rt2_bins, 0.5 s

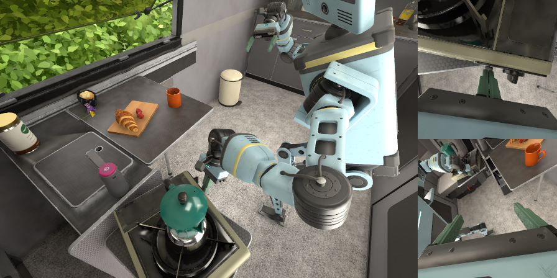R 435 -59 271, -4 79 -61, 94 -17 -28, 110. L 301 564 -16, 1 41 -91, 94 -33 -13, 0. Camera 113 854 600, 37 -59 -72, -82 -56 3

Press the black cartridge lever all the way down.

0 128 128 128 128 128 128 0 136 90 192 128 129 129 124
